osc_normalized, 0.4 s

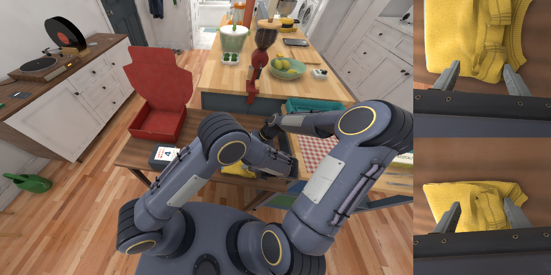R 489 -163 51, 0 32 -95, -1 -95 -32, 70. L 363 -163 53, 35 29 -89, -1 -95 -32, 70. Base. Camera 46 9 687, 60 9 -79, 15 -99 0

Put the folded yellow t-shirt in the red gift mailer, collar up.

[0.002, 0.042, -0.001, -0.438, 0.005, 0.001, -0.27, -0.001, 0.049, 0.002, -0.436, 0.001, 0.000, -0.28, 0.000, 0.000, 0.000]
